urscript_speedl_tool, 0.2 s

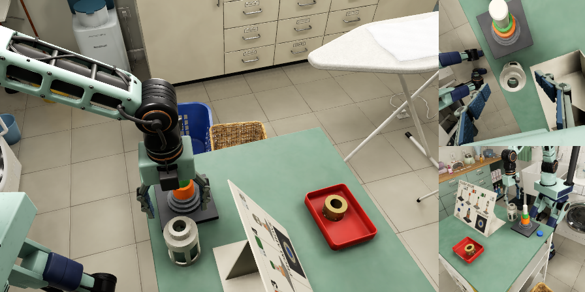R -106 627 416, 0 100 1, 99 0 16, 100. Camera 1652, -2 73 69, 100 2 0

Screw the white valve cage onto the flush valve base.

speedl(in_tool([-0.055, -0.010, 0.036, 0.03, 0.02, -0.49]), a=5)
rq_move(69)
